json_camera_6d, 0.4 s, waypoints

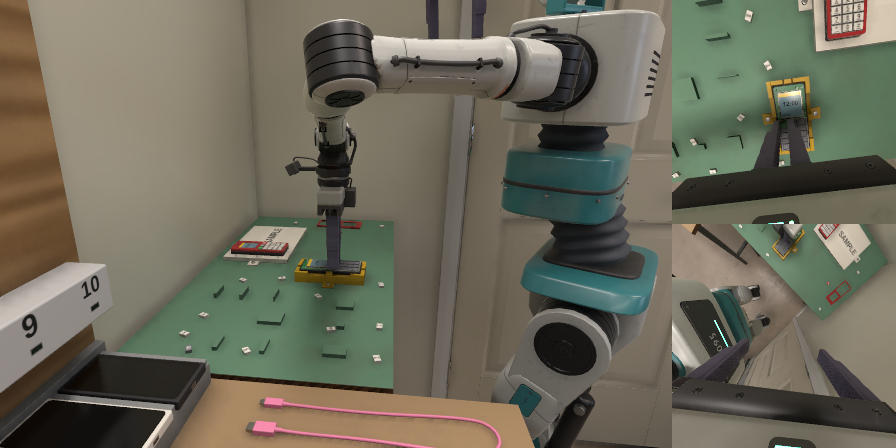R 263 -421 944, 10 93 36, -47 -28 84, 128. L -4 78 895, 0 95 30, 11 -30 95, 14. Base. Camera 388, 0 -95 -30
{"right": {"position": [0.263, -0.421, 0.944], "rotation": [-0.880, 0.250, -0.405, -0.465, -0.277, 0.841], "gripper": 0.128}, "left": {"position": [-0.004, 0.078, 0.895], "rotation": [-0.993, -0.031, 0.111, 0.115, -0.298, 0.948], "gripper": 0.014}, "base": [0.000, 0.000, 0.000]}

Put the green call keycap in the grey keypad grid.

{"right": {"position": [0.263, -0.421, 0.944], "rotation": [-0.880, 0.250, -0.405, -0.465, -0.277, 0.841], "gripper": 0.128}, "left": {"position": [-0.005, 0.081, 0.896], "rotation": [-0.994, -0.029, 0.105, 0.108, -0.298, 0.948], "gripper": 0.029}, "base": [0.000, 0.000, 0.000]}
